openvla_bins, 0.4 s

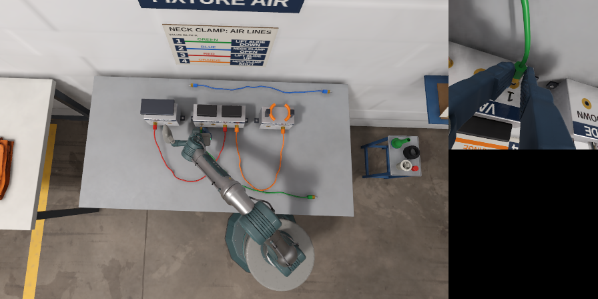R -119 -87 1282, 0 -35 94, -100 0 0, 14. Base. Camera 1310, 0 -17 -99

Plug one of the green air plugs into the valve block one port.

128 116 130 128 128 128 0 128 128 128
